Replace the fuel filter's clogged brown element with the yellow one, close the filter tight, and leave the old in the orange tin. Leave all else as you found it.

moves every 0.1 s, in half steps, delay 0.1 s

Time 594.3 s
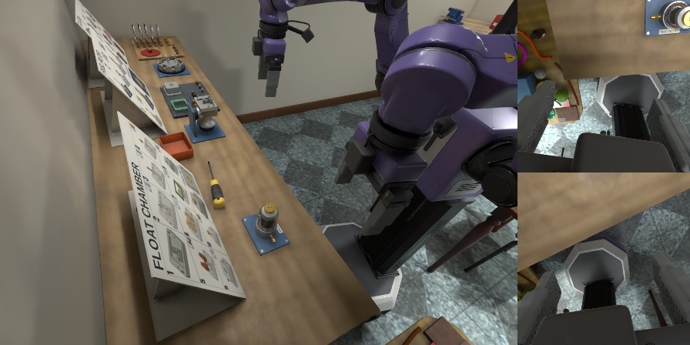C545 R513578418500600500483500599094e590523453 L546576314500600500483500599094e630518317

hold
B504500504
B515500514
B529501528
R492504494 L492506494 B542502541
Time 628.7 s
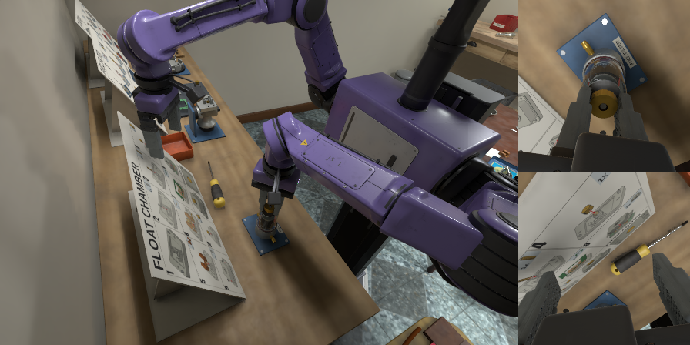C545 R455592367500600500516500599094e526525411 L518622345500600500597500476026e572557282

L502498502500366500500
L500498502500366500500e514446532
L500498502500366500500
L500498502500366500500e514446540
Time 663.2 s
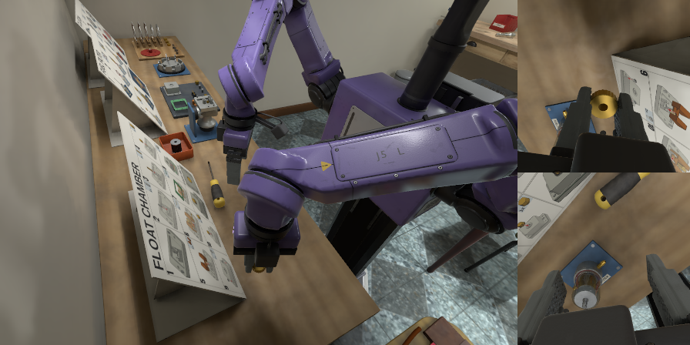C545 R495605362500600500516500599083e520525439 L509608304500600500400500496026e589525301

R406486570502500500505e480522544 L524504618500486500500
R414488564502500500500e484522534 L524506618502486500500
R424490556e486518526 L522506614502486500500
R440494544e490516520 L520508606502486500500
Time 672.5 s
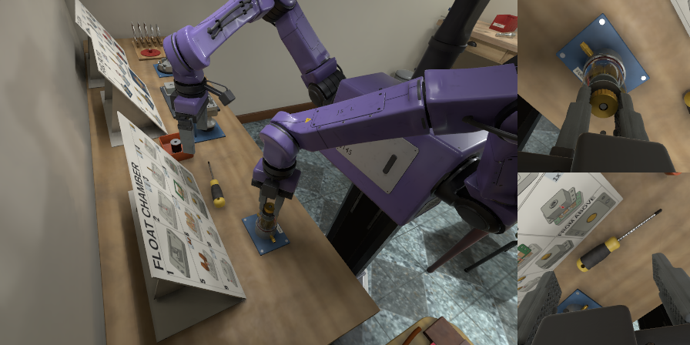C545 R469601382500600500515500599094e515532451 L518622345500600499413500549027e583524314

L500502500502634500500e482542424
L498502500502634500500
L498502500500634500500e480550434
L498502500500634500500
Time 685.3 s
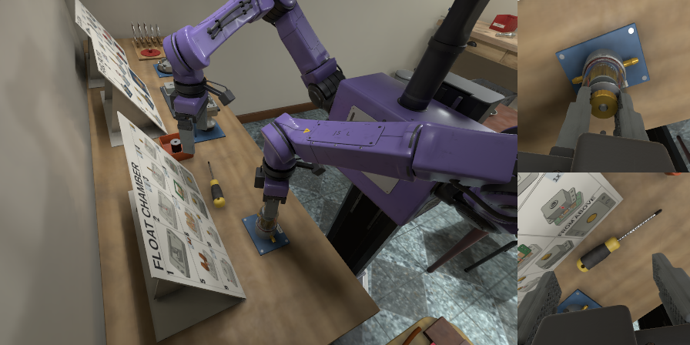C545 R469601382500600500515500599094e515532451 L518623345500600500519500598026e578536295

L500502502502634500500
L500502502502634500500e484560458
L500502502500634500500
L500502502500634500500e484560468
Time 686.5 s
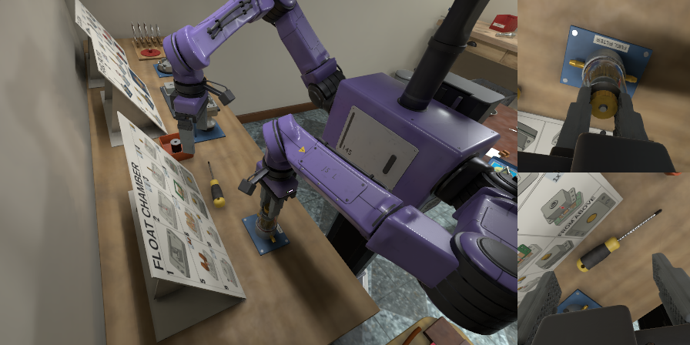C545 R469601382500600500515500599094e515532451 L518623345500600500543500410026e570566279

L502502502500636500500
L502502502500634500500e490566500
L502502502502634500500
L502502502502620500514
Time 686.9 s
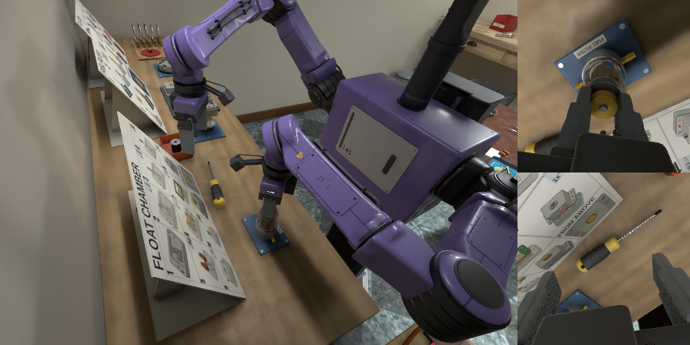C545 R468601382500600500516500599094e515532451 L518623345500600499462499408026e568577279

L502502502500542500510e496520504
L502502500500454500500
L500500500500390500500e506458496
L500498500502370500500
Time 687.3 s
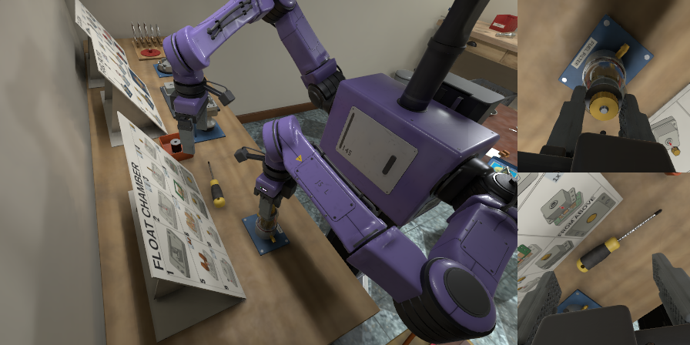C545 R469601382500600500515500599094e515532451 L518623345500600500448499415036e568581279

L500498502502366500500
L500500500500366500500e508442504
L500500500500366500500
L500500500500366500500e510446508
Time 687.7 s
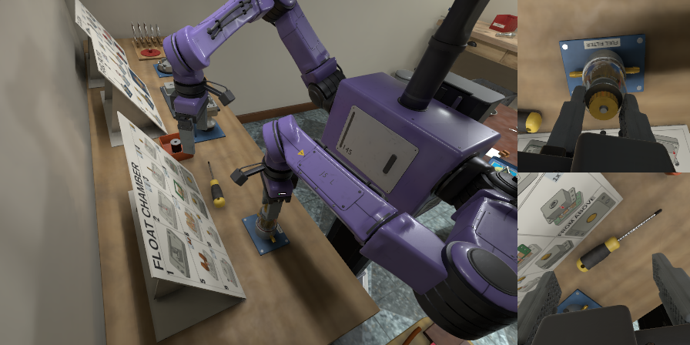C545 R469601382500600500515500599094e515531451 L518623345500600500528500404036e569571279

L500498500500366500500
L502498500500366500500e510444514
L500498500500366500500
L500498500500366500500e512446518
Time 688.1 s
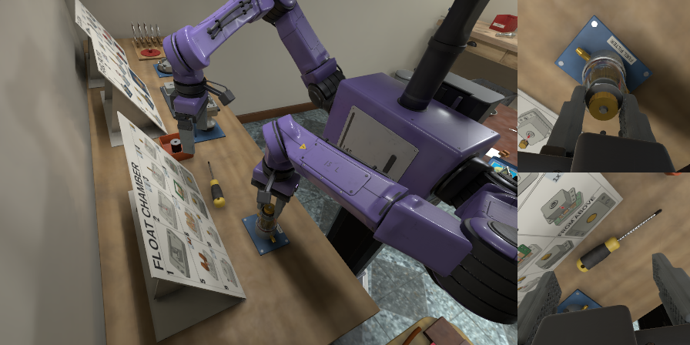C545 R469601382500600500515500599094e515532451 L518623345500600500590500456036e571560281

L500500500500366500500
L500500500500366500500e512446524
L500500500500366500500
L500498500502366500500e514446532
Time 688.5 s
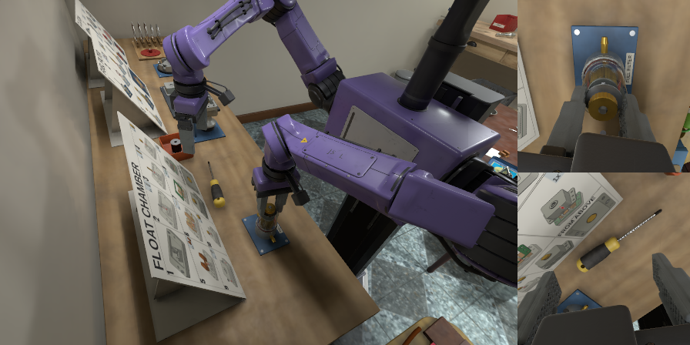C545 R469601382500600500515500599094e515532451 L518623345500600500593500538036e573550285

L500498500500366500500
L500498500500366500500e516448540
L500498500500366500500
L500500500500366500500e516452546
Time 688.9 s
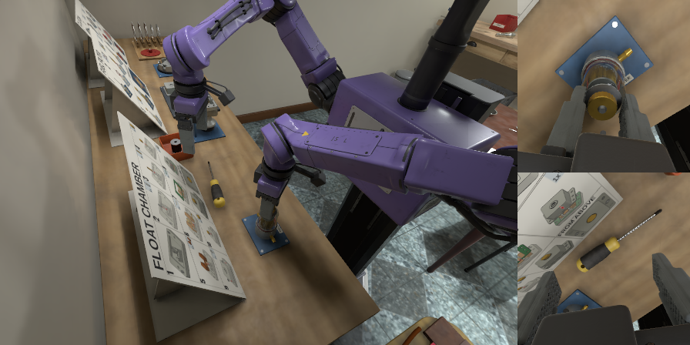C545 R469601382500600500515500599094e515532451 L518623345500600500534500594036e576540292

L500500500500366500500
L502500500500366500500e516454556
L500498500500366500500
L500498500500366500500
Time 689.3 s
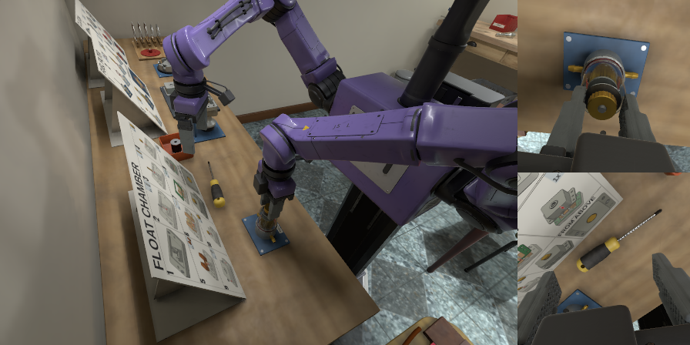C545 R469601382500600500515500599094e515532451 L518623345500600500453500588036e579531301

L500500500500366500500e518466568
L500500500500366500500
L500500500500366500500
L500498498500374500500e516478568
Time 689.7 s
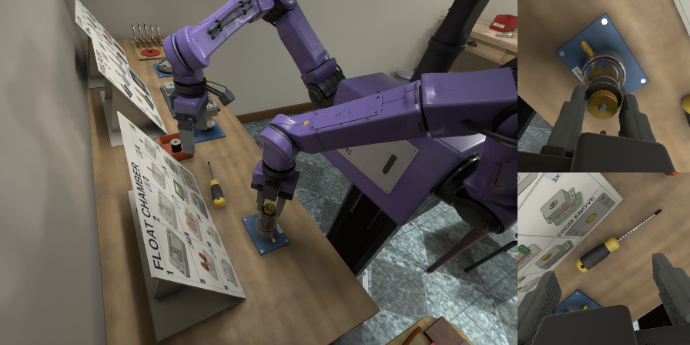C545 R469601382500600500515500599094e515532451 L518623345501600500403501524036e582525313

L500498498500412502500
hold
hold
hold
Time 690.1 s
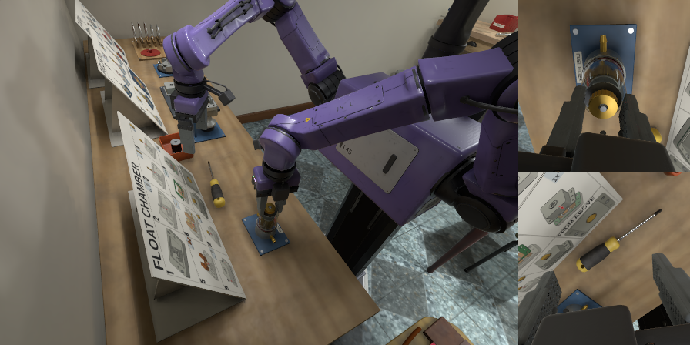C545 R469601382500600500515500599094e515532451 L518623345500600500403500475036e584522323

hold
L502500502500544500480
L502500502500590500500e488514448
L500500500500622500500
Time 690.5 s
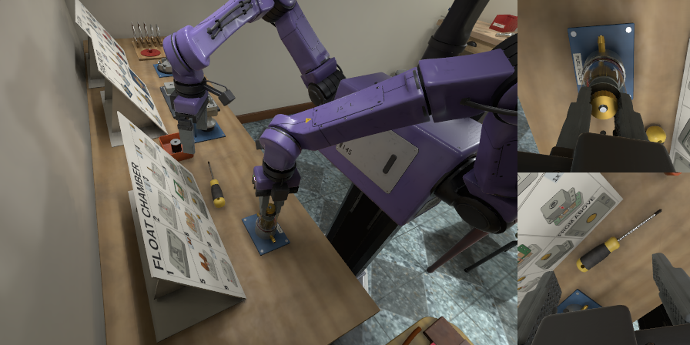C545 R469601382500600500515500599094e515532451 L518623345500600500401500489026e584522322

L500500500500630500500e482528424
L500500500500630500500
L500500500500630498500
L500500500500630498500e480542432
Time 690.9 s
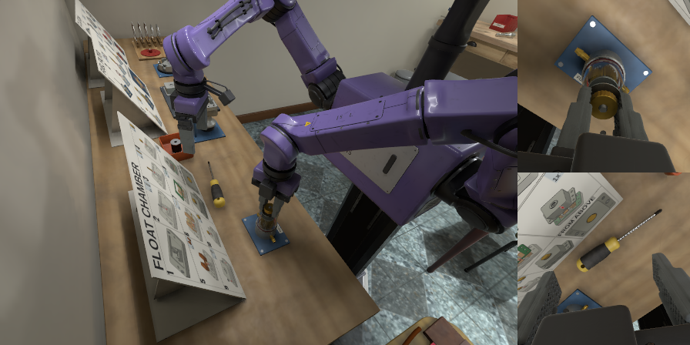C545 R469601382500600500515500599094e515532451 L518623345499600500422500563026e582526310

L500500502500630498500
L500502502500628500500e482550436
L500502502500628500500
L500502502500628500500
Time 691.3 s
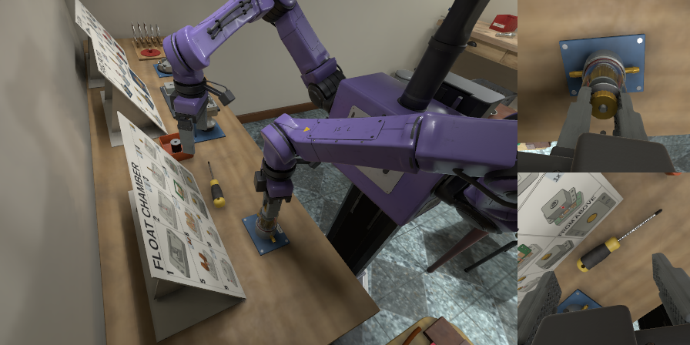C545 R469601382500600500515500599094e515532451 L518623345500600500492500600026e578533298

L500502502500630498500e482554452
L500502502500630498500
L500502502500630498500e484560456
L500502502502628500500
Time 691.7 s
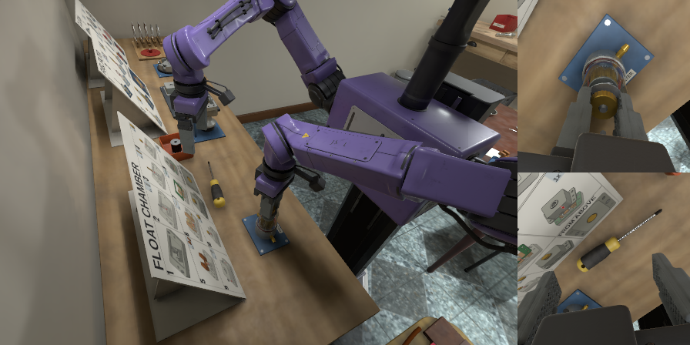C545 R469601382500600500515500599094e515531451 L518623345500600499566500575026e575542289

L500502502502628500500e486560466
L500502502502628500500
L500502502500630500500e486560476
L500502502500630500500
